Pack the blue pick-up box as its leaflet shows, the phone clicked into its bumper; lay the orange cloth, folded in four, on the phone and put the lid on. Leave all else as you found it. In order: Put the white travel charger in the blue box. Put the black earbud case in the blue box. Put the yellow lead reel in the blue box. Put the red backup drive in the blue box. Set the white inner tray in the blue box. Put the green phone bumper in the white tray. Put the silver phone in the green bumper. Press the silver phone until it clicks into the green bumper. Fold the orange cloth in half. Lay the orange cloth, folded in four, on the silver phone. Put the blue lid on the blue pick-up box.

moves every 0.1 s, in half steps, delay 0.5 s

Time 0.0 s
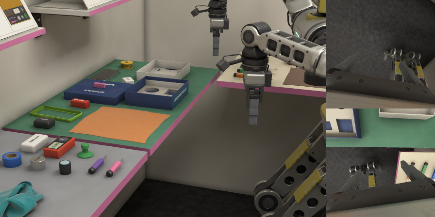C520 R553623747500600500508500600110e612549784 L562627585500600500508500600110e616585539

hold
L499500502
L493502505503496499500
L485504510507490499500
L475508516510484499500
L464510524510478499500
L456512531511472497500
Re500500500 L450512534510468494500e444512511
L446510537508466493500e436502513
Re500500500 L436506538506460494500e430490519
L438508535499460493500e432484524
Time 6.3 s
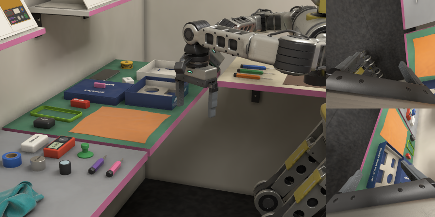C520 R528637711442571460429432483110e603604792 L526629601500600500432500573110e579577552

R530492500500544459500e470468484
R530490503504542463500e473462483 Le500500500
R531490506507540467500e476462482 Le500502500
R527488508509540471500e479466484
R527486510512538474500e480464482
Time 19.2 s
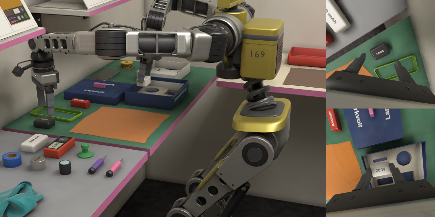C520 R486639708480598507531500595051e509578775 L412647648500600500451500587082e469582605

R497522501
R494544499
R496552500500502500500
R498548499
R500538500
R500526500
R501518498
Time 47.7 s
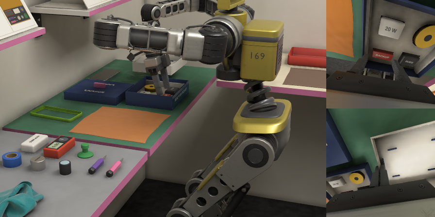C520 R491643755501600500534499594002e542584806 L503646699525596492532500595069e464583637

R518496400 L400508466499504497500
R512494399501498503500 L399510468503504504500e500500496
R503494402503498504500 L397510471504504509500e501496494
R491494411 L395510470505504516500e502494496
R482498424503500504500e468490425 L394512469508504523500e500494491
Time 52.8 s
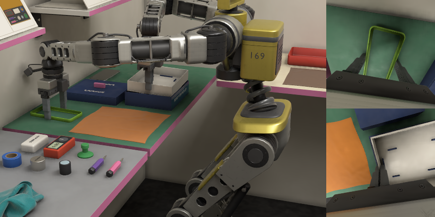C520 R491643693497600505532496595002e503579761 L414659671500600500540500592080e464592620

R500510500497500501506
hold
hold
R500500500497500501506
hold
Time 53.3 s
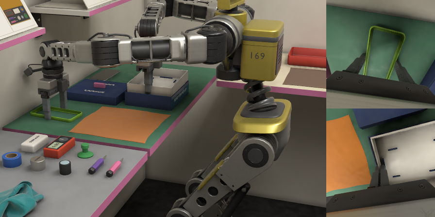C520 R491645693500600502532498595003e503582763 L414659671500600500540500592080e464592620

hold
R500502500497500501514 L500496500
R500500500 L505478498502496501500
R498498499 L512458495501488503500
L538448484502474505500
R500494500 L568452476502464505500
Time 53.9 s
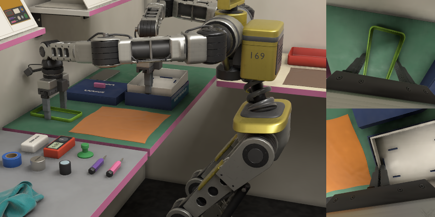C520 R491646693500600502532498595003e503582763 L414659671500600500540500592080e464592620

R500474500500498500500 L591458475504456505500
R498452504499496502500 L602466480504454505500
R489448521502488505500 L606470489504452502500e528480445
R478458545503478511500 L607474504502452501500e520476468
R464474571504468514500 L607478522501452498500
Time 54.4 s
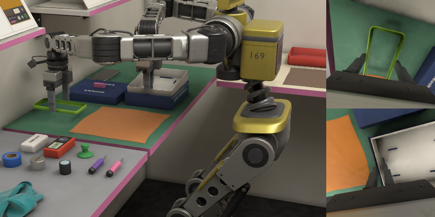C520 R491646693500600501532499595017e503583763 L420650669497600501528500596080e466589614

R453490591505460516540e539492574 L604480539501452498500
R447502601507458517540e547498580 L597482553501452498500
R449508602506458519540 L590482565502454496500
R452514601504458518537 L582486574502454496500
R454516600503456515500 L577488581500452496500
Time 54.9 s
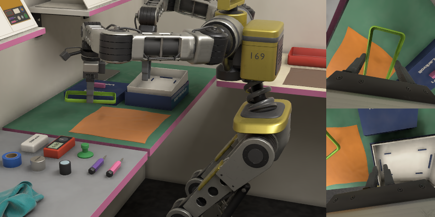C520 R488635700494600501520500598017e506577768 L447642666493600502485497599080e473583597

R454518600504456514500 L573490583500452496500
R454518598504458514500 L570492586499452497500
R456520597502458513500 L569494587499452497500
R458520598500456512500e556520540 L569498587501452498500e503480611
R458518598497456510500e551518532 L567508582501454498500
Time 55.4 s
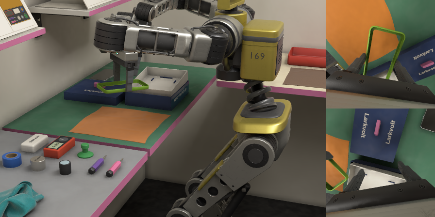C520 R475637726478598500482496598094e519579788 L472637682494600500445497584080e469578608

R459518596498458508500 L561518572499458497500
R459518596497458505500 L543534551499466497500
R461516597496456503500 L524544527501478498500
R461514597493456501500 L509542509503490499500
R462512595492456498500 L501534503
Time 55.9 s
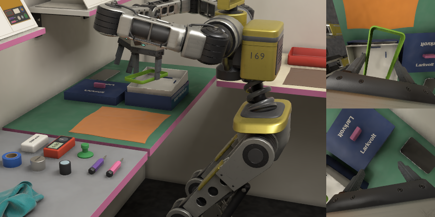C520 R464641750469595492449491586094e535586802 L489636703497600497417499556080e466573637

R468510583493462496500 L500520500500500500500
R474506568493470496500
R478504557495476497500
R482502545495480497500
R490502531496488498500
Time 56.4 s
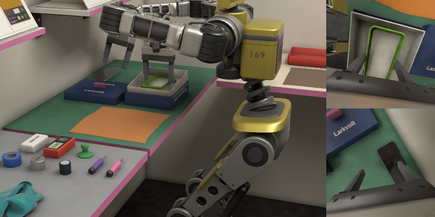C520 R452646779474593473418494557094e539592805 L499645715499600497405500532080e468575653

hold
R499500506503498499500
hold
R498500499500500500500
hold
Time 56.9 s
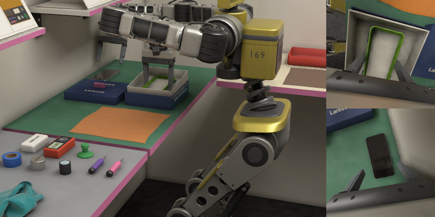C520 R447647795486591461406500535094e524595795 L499647715499600497405500532080e467577654

hold
R510488494504512497460 L498476499
R523478483506522494460 L498452499
R537480470507530495460e568480555 L501446498
R545494459508534493478 L500456496
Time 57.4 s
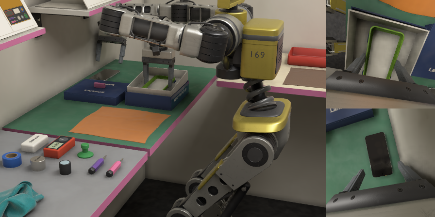C520 R446647796486591462406500534094e521594792 L499647715499600497405500532080e467577654

R555504450509538491500 L494466485
R561504442510542490500 L488476464
R568508437511546488500 L481490439
R568504434513548489500 L474498422
R568500434513548489500 L472500417
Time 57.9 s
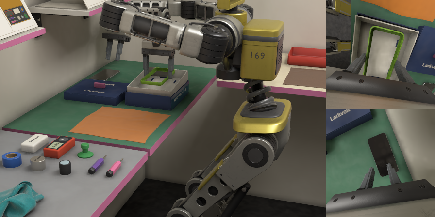C520 R452644791483593469413501550032e531592800 L499638714499600497405500532080e468573652

R568490434511548488500e510476503 L474498422e499498413
R568480434511548488500 L479496438
R565472435511550488500 L488496459
R564468437508550489500 L494498478
R564464437508550489500 L496498491
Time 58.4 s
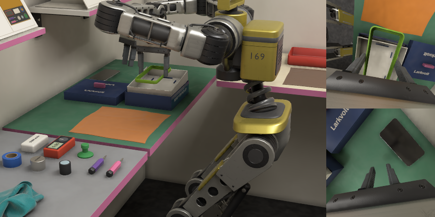C520 R469645776482598487440500580032e545589808 L494634700499600497405500532080e466571639

R565462435507550488500e469464481 L499500497
R566466433507550488500
R565472435506548489500
R560478439503544490500
R549488452502536492500
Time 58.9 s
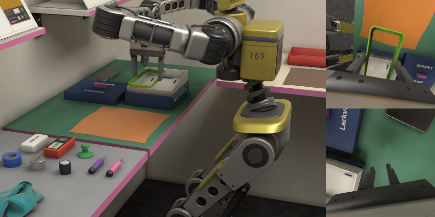C520 R486639758490599503481495598032e545582807 L490633688499600497405500532080e467572622

R533500468500526496500
R518506483499516497500
R508506493
R502502496
hold
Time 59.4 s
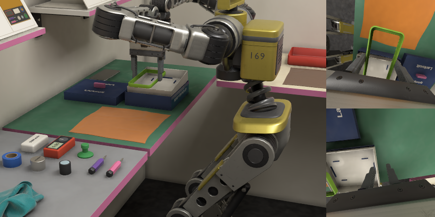C520 R503631742501599510523490597032e536574801 L490633688499600497405500532080e467572622

hold
hold
hold
hold
R500518500
R501534498501500503500
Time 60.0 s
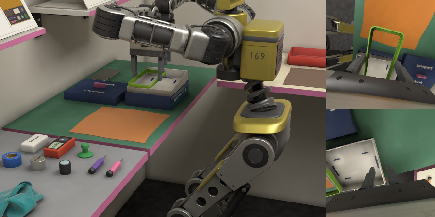C520 R507632738504599510532489594032e533573799 L490633688499600497405500532080e467572622

R501540498
R502536501
R501528503
R501520503e500502500
R501512503
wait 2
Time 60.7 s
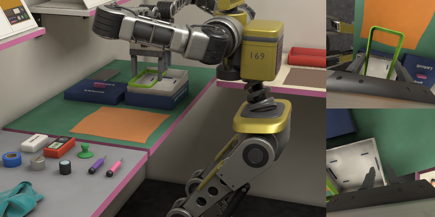C520 R507638738503599511532489594032e532576799 L490633688499600497405500532080e467572622

R500500500500500500497
hold
R498500499500500500497
R500500500500500500497
R500500500500500500497
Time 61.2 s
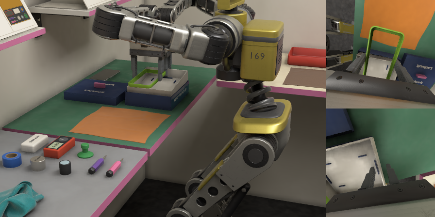C520 R507642739503599510532489594032e532577799 L490633688499600497405500532080e467572622

R500500500500500500497
R500500500500500500497
R500500500500500500497
R500500500500500500497
R500500500500500500497
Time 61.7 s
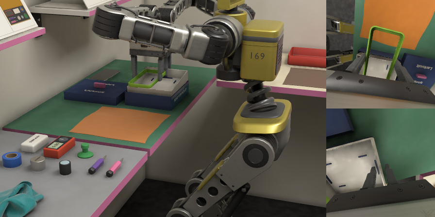C520 R507642738503599510532489594026e532577799 L490633688499600497405500532080e467572622

R500500500500500500497
R500500500500500500497
R500500500500500500497
R500500500500500500497
R500500500500500500497
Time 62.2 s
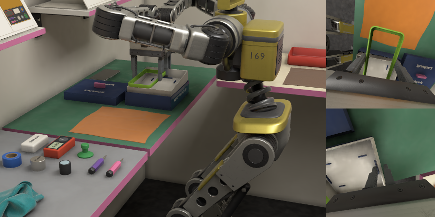C520 R507642738503599510532489594019e532577799 L490633688499600497405500532080e467572622

hold
R500500500500500500497
hold
R500500500500500500497
R500498500497500501500
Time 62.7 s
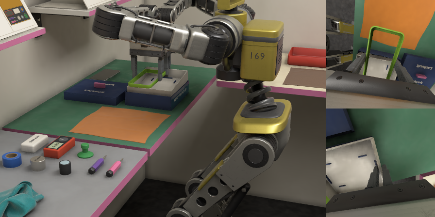C520 R507642738503599510532489594011e532577799 L490633688499600497405500532080e467572622

R499498502493500501500
R501498503492500502506
R500498500493500501500
R498498495
R496500491
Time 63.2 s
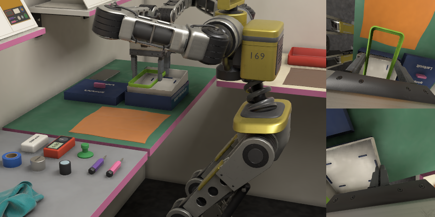C520 R507642738503599510532489594002e532577799 L490633688499600497405500532080e467572622

R497500489499500502506
R497500489
hold
R499498497
hold
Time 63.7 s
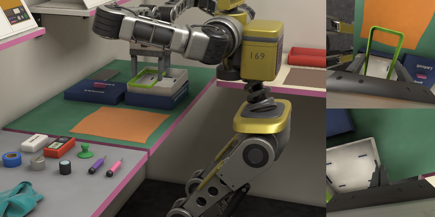C520 R507642738502600505532494595002e534578801 L490633688499600497405500532080e467572622

hold
hold
R500502500497500501500
R500508500495500502500
R500510500494500503500
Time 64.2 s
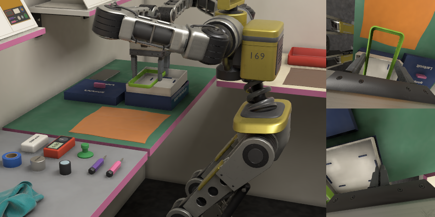C520 R506642736502600505532495595002e533578800 L490633688499600497405500532080e467572622

R500510500495500502500
R500510500495500502500
R500512500
R500512500
R502510501
hold
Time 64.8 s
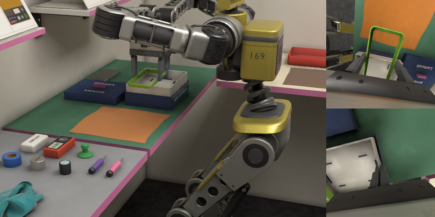C520 R506643737500600502532498595002e534580801 L490633688499600497405500532080e467572622

hold
R500502500498500499500
hold
hold
R500502500501500498514
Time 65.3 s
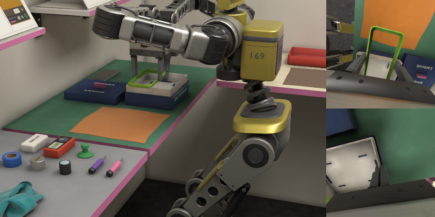C520 R506646737499600500532500595002e535582802 L490633688499600497405500532080e467572622

hold
R500500500
hold
hold
hold
R499488502
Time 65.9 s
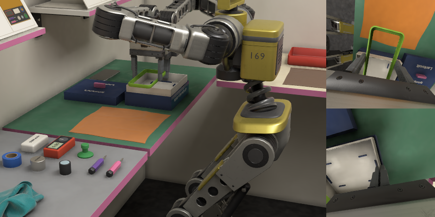C520 R506646737499600500532501595002e535582802 L490633688499600497405500532080e467572622

R499464502500498500500
R491450509500490500500 L501492503
R472458521497478501500 L502476505
R452474542496466503500 L506476519
R434492562499454506500 L512498541497500501500
R426506573498448512540e530514516 L519522561495500502500
